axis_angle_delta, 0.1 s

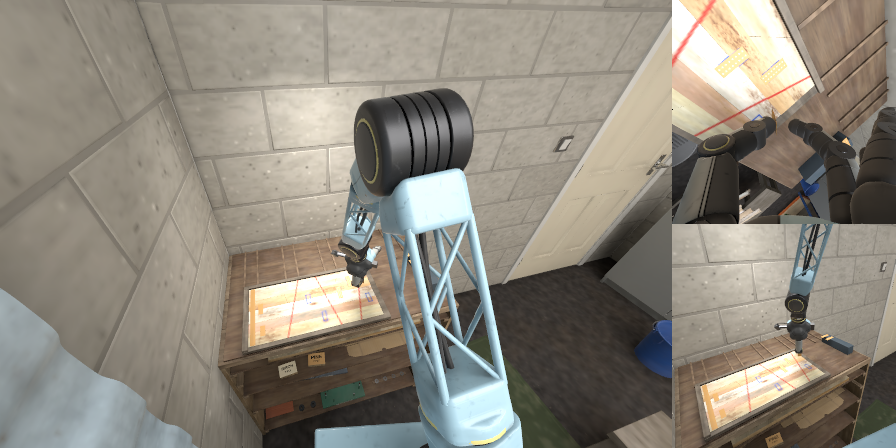R 681 59 129, 34 -19 -92, 82 -42 39, 16, tips 0 -23 175, 30 121 160, 0 16 178, -30 119 161. Base. Camera 27 199 885, 79 -4 -61, -5 -100 0

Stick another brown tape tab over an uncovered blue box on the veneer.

position: -0.1 7.0 -0.1; rotation: 0.04 0.08 1.00 12.5; gripper: 1.7; thumb: 0.0 -0.1 0.0; index: 0.0 0.3 -0.3; middle: 0.0 0.0 0.0; ring: 0.0 0.5 -0.4
base: 0.0 0.0 0.0
